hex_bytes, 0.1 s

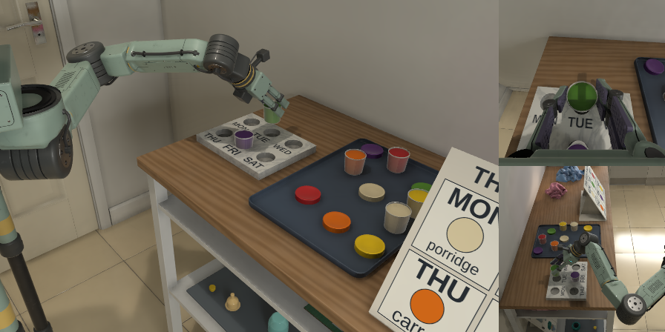R 62 520 1113, 49 71 51, 72 0 -70, 47. Base. Camera 629, 0 54 84, 100 0 0

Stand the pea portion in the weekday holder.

7AB7FA855800800800A4E800800800
